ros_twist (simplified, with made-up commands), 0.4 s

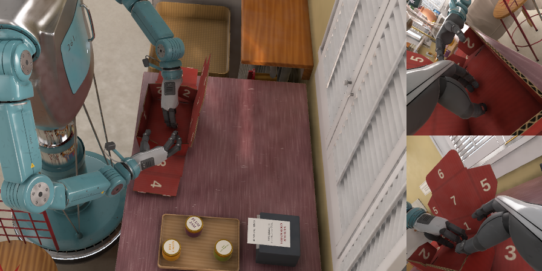R 363 -75 847, 5 97 -25, 99 -2 13, 70, tips 19 10 127, 21 92 128, 5 97 126. L 385 44 788, 18 -1 -98, -6 100 -2, 37, tips 14 -22 124, 21 -74 125, 4 -75 126. Base. Camera 513 -1057 2224, -1 59 -81, 99 11 6

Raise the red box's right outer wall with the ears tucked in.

right_twist: {linear: {x: 0.008, y: 0.003, z: -0.008}, angular: {x: 0.00, y: -0.10, z: 0.01}}
right_gripper: {position: 0.066}
right_thumb: {thumb_x: 0.001, thumb_y: 0.008, thumb_z: -0.003}
right_index: {index_x: 0.000, index_y: -0.009, index_z: -0.002}
right_middle: {middle_x: 0.001, middle_y: -0.007, middle_z: -0.002}
left_twist: {linear: {x: 0.000, y: 0.000, z: 0.000}, angular: {x: 0.00, y: 0.00, z: 0.00}}
left_gripper: {position: 0.042}
left_thumb: {thumb_x: 0.002, thumb_y: 0.005, thumb_z: 0.001}
left_index: {index_x: 0.000, index_y: 0.000, index_z: 0.000}
left_middle: {middle_x: 0.000, middle_y: 0.000, middle_z: 0.000}
cmd_vel: {linear: {x: 0.000, y: 0.000}, angular: {z: 0.000}}
